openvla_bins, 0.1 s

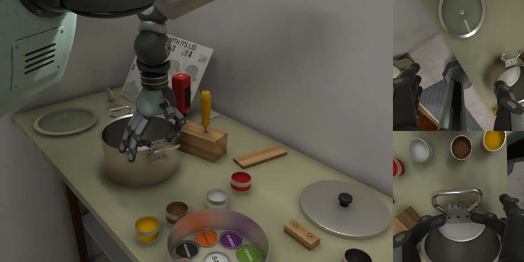R -90 29 893, 1 88 47, -87 24 -43, 38, tips 0 -29 130, 23 77 145, 0 27 131, -23 82 144. L -432 -201 996, -1 88 48, 100 -2 7, 126, tips 0 76 145, 23 -74 147, 0 -74 147, -23 -74 147. Base. Camera 588, 0 -88 -47

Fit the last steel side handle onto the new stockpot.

128 133 130 129 127 128 48 128 128 128 128 128 128 128 128 128 128 128 128 128 128 128 128 128 128 255 128 128 128 128 128 128 128 128 128 128 128 128 128 128 128
